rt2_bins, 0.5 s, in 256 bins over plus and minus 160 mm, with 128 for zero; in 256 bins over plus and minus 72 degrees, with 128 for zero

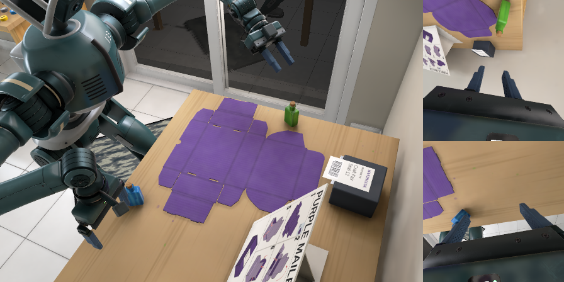R 340 -364 117, 0 0 -100, 0 -100 0, 110. L 592 216 202, 73 -46 -51, 53 85 0, 40. Base. Camera 778 -639 852, -31 59 -74, 92 38 -9

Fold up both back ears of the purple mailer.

0 128 128 128 128 128 128 0 128 128 128 128 128 128 163 92 127 128
